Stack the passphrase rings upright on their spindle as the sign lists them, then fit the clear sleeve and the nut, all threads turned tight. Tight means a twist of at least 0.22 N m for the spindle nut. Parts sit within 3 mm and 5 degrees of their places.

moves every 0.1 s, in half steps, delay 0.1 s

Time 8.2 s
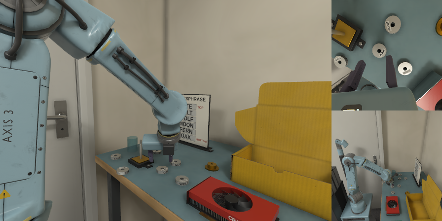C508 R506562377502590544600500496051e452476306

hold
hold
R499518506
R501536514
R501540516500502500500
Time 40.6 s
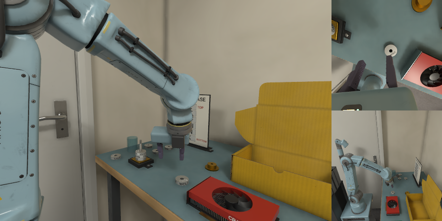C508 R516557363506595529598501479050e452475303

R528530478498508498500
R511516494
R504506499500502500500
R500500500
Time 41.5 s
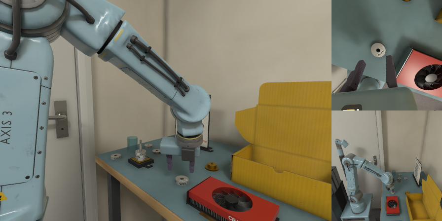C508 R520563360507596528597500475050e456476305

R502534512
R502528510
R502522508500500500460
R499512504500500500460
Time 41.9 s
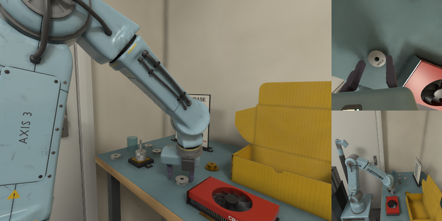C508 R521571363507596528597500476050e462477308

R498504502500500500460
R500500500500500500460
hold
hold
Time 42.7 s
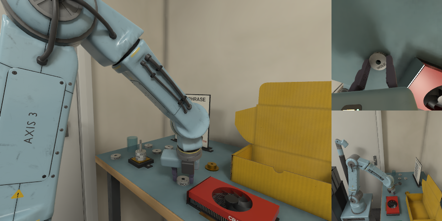C508 R520572364507596528597500475036e463477309

R477446519500492500500
R464442534500490500500
R449448549500490500500
R440456557500490500500
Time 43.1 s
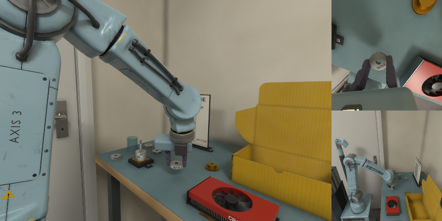C508 R514561369506596528598500481036e457476306

R437460560500490500500
R437462560500492502500
R435466562500492502500
R433468563500492500500
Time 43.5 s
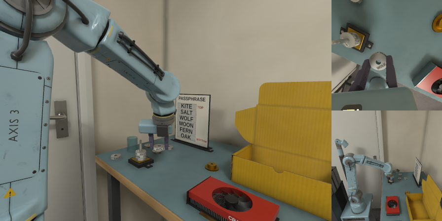C508 R501552383504596529599500487036e452476306

R435470560500492500500
R442476555500492500500
R456490544502492500500
R473504526502492502500
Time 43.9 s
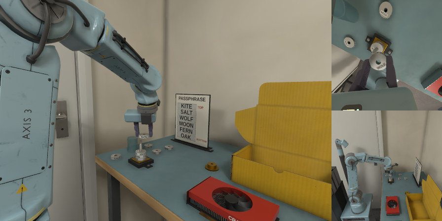C508 R487546397502596529600499494036e453476309

R488508513500494502500
hold
hold
R500498498
R500500498
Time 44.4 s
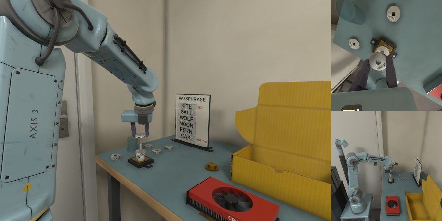C508 R485547398501596529600500497036e454476310

R500512500
R500524500
R498528500
R498530500
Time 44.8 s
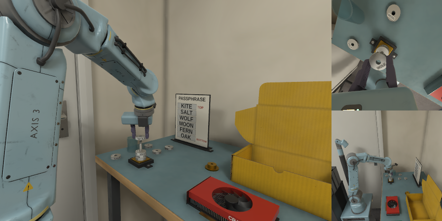C508 R485550398501596529600500497036e454476311

R500538500
R502542500
R500532500
R500522500500500500515
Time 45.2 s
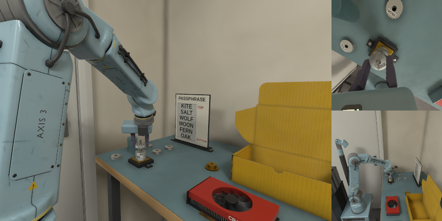C508 R485559398501596529600500497036e457477314

hold
R500504500
hold
R500500500
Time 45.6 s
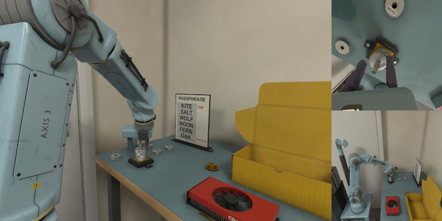C508 R485561398501596529600500497051e457477314

hold
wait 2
R502480498
R503458493500498500500
R498436490500496500500
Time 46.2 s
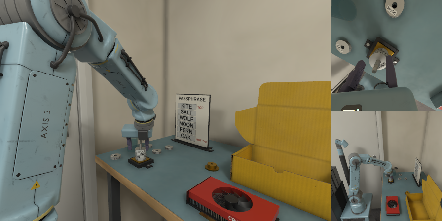C508 R485560398501596529600500497051e457477313

R488428492500492500500
R458454503500490500500
R429492515500492500500
R417520523500492500500
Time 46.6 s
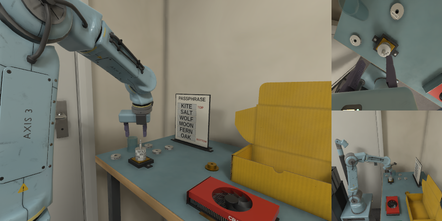C508 R481547397499596529600500502051e452476309

R419534525500492500500
R430546525500494500500
R440552525500494500500
R464548522502494500500
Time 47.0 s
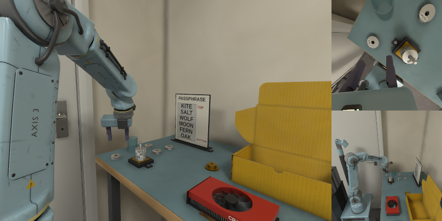C508 R464554402498596529600500508051e452476311

R485538515502496502500
R495520507500498502500
hold
hold
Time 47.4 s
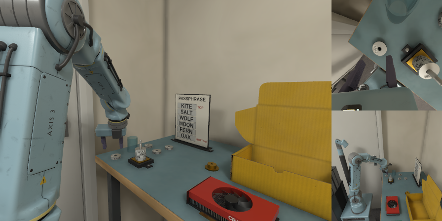C508 R459562406497595530599500511051e455477317

hold
R502518508e517504513
R501536516
R504540518
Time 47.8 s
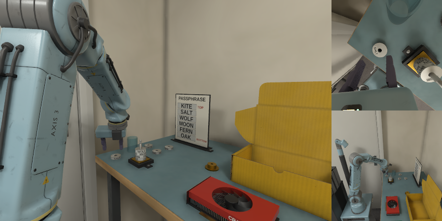C508 R459566408497595530599500511051e458478320

R499534513
R500528510
R500522508500500500460
R501510504500500500460
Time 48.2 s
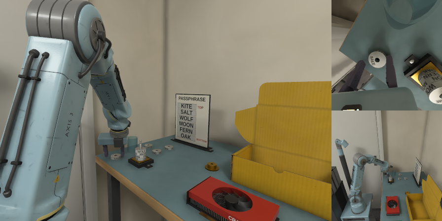C508 R459572410496595530599500511050e461480325

R500502500500500500460
R500500498500500500460
R500500500500500500490
R500500500500500500490
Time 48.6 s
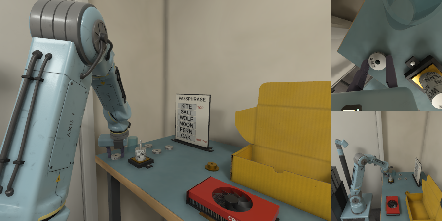C508 R459572410496595530599500511039e461480325

R500500500500500500490
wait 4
R504478497
R509454494500502500500
R520430490502504500500
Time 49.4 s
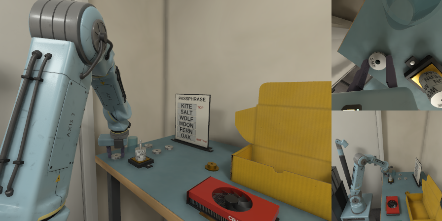C508 R459569410497595530599500511039e459479323

R534416485500508500500
R550416477500510500500
R564424473500510500500
R577444466500508500500
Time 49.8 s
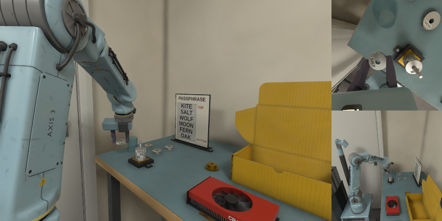C508 R467554406498595530600500505039e455477315

R581466465500508500500
R566490472500508500500
R541508481500508498500
R519510492
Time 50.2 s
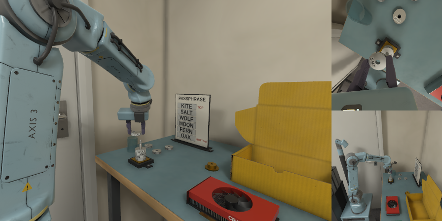C508 R483546399500595530600501499039e453476310

R505504497
hold
hold
R500514502
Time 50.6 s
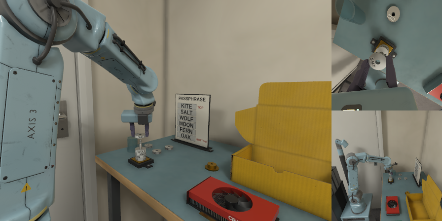C508 R485547398501595530600500497039e453476310

R500528502
R500538502
R500538500
R500534500
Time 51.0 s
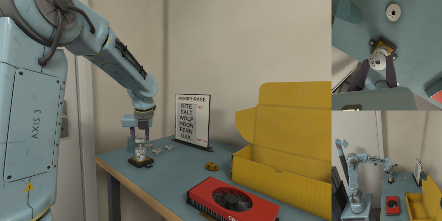C508 R485553398501595530600500497039e455476311

R500526498500500500512
R500514500
hold
hold
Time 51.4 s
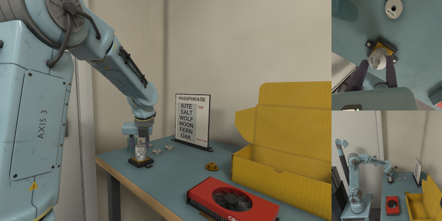C508 R485558398501595530600500497047e457477313

hold
hold
R502482500500496502500
R504466501500492502500
R504470507502482500500
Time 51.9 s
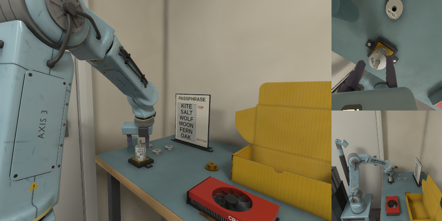C508 R485556398500595530600500499051e456476312

R502484518502472500500
R503494532502468500500
R506500548502466502500
R507506566500466502500
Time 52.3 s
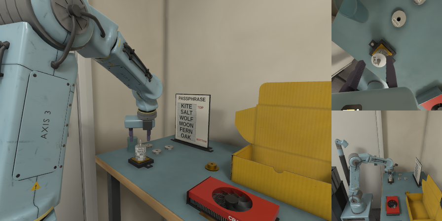C508 R486552402495595531599500517051e459477314

R508510578502466502500e570526563
R508512580502466500500e568532564
R509512576502468500500
R506514580502468502500
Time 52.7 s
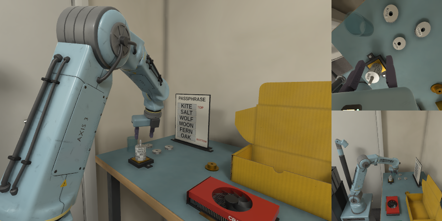C508 R488555420485594529589501545051e476485331

R507516582504468501500
R507518576504466501500
R504518560502466502500
R501516545502468500500
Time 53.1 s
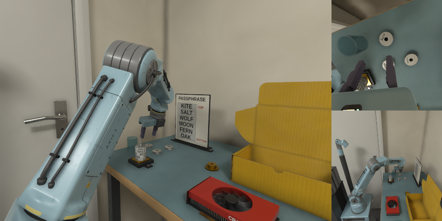C508 R490558437476594526575501566051e486496346

R498516531502470500500
R497512517502476500500
R498510509502484502500
hold
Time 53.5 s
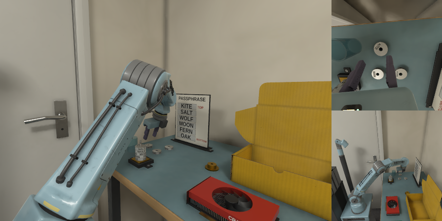C508 R489561443471593522560500580051e490501352

R500502500500498500500
hold
hold
R497518505
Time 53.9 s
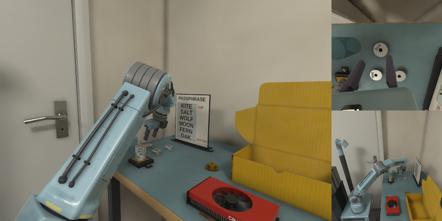C508 R489562443470593521558500581051e490501353

R492536510
R490542512
R492536510
R493530507e510512508
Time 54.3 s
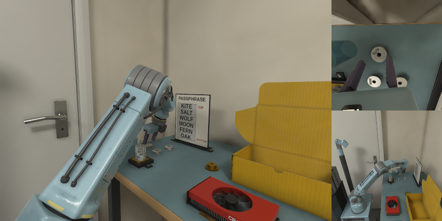C508 R487569445470593521558500581051e491504355

R493522506500500500460
R496510501500500500460
R498504498500500500460
R500500500500500500461
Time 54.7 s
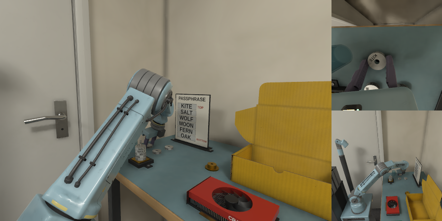C508 R486573446470593521558500581038e492505356

hold
hold
hold
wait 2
R501482496500504500500
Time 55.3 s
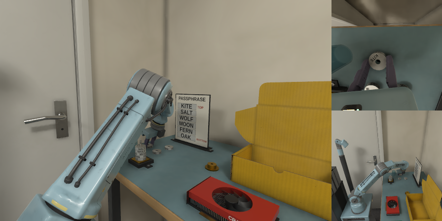C508 R486573446470593521558500581038e492505356

R500462492500508500500
R498444482500518500500
R499438476500528500500
R500438469500532500500
